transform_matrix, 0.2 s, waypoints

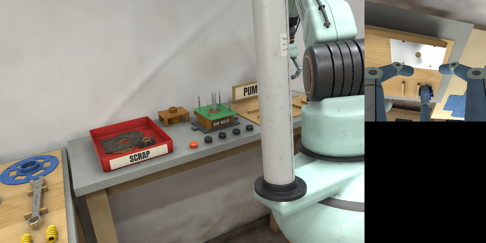R 490 -360 85, -1 -3 -100, -35 -94 3, 51, tips 0 -32 132, 30 20 138, -28 16 132. Base. Camera -411 515 408, 86 -35 -38, -41 -91 -9
matrix: 0.938 -0.348 -0.014 0.490 -0.348 -0.937 -0.031 -0.360 -0.002 0.034 -0.999 0.085; gripper: 0.051; thumb: 0.000 -0.032 0.132; index: 0.030 0.020 0.138; middle: -0.028 0.016 0.132
base: 0.000 0.000 0.000

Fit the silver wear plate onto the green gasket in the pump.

matrix: 0.721 -0.693 -0.002 0.476 -0.693 -0.720 -0.036 -0.359 0.023 0.027 -0.999 0.084; gripper: 0.048; index: 0.027 0.016 0.133
